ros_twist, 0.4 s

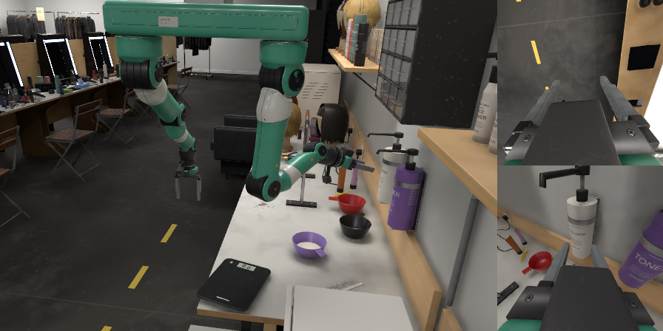R 271 -501 314, 54 -77 -34, -84 -54 -9, 42. L 420 200 60, 0 0 -100, 0 -100 0, 80. Base. Camera -1072 -260 782, 93 12 -35, 14 -99 3

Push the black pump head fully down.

right_twist: {linear: {x: 0.038, y: -0.047, z: 0.231}, angular: {x: -0.42, y: -0.16, z: 0.01}}
right_gripper: {position: 0.042}
left_twist: {linear: {x: 0.000, y: 0.000, z: 0.000}, angular: {x: 0.00, y: 0.00, z: 0.00}}
left_gripper: {position: 0.080}
cmd_vel: {linear: {x: 0.000, y: 0.000}, angular: {z: 0.000}}
